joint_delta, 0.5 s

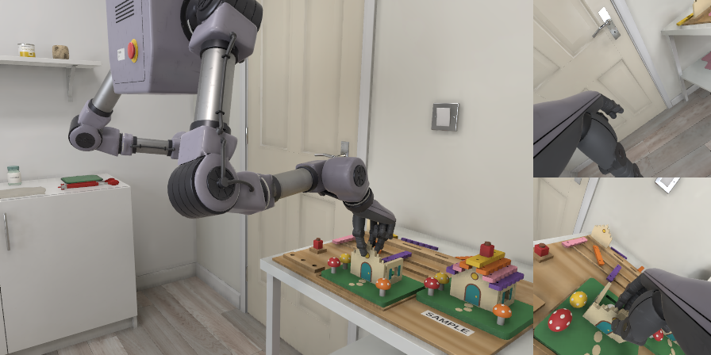R joints -28 20 122 12 -53 10, 347 -335 898, 4 1 -100, 100 4 4, 15, tips 15 31 124, 22 61 125, 5 60 125, -12 42 57, -28 39 52. L joints -32 33 119 15 -48 21, 329 387 892, 0 1 -100, -100 0 0, 96, tips 15 12 123, 26 -105 124, 5 -106 125, -16 -106 122, -40 -102 103. Torso joints 575. Base. Camera -385 -923 1237, 58 79 -18, 81 -59 1

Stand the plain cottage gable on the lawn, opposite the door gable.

R498507513501490508507t500498501i501504500m500505500r500499509l500498507 B500500500
